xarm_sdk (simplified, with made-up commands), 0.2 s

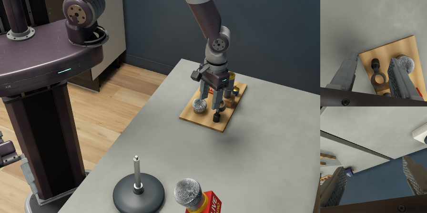R 510 -174 230, 72 4 -69, -5 100 0, 94. L 362 475 144, 3 -6 -100, -100 -7 -2, 52. Base. Camera 1093 -115 921, -66 36 -66, 48 88 0
right.set_servo_cartesian([510.2, -174.2, 229.7, 179.8, 46.2, -177.4])
right.set_gripper_position(850)
left.set_servo_cartesian([361.9, 474.7, 144.3, -178.8, -3.7, -86.1])
left.set_gripper_position(466)
base.move(0.0, 0.0, 0.0)

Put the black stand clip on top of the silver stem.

right.set_servo_cartesian([510.4, -174.1, 229.6, 179.8, 46.1, -177.5])
left.set_servo_cartesian([344.5, 520.1, 128.4, -179.9, -3.8, -64.7])
